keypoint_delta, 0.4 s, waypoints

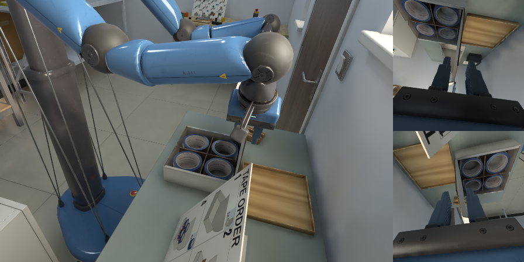R 138 322 439, 10 93 36, -96 0 26, 30. L 234 336 775, -21 71 -67, 96 0 -29, 30. Base. Camera 607, 4 59 81, 100 -7 0

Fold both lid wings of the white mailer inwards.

R508546518497501499497500499 L490536466500500500500500499 B500500500
